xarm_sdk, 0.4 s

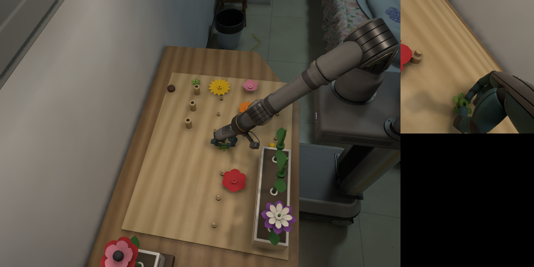R 484 253 14, 0 0 -100, 100 8 0, 6, tips 15 25 90, 15 51 91, 5 36 62. Base. Camera 415 735 878, 16 -51 -85, -98 -18 -7
arm.set_servo_cartesian([484.1, 252.8, 14.3, 179.9, 0.2, 94.5])
arm.set_gripper_position(66)
arm.move_thumb(14.5, 24.9, 90.0)
arm.move_index(15.0, 51.1, 91.1)
arm.move_middle(5.1, 36.4, 61.6)
base.move(0.0, 0.0, 0.0)

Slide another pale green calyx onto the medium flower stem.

arm.set_servo_cartesian([483.7, 252.8, 32.3, 179.9, 0.2, 94.5])
arm.set_gripper_position(30)
arm.move_thumb(14.5, 27.3, 89.7)
arm.move_index(15.0, 49.4, 91.0)
arm.move_middle(5.1, 36.5, 57.3)
base.move(0.0, 0.2, 0.0)
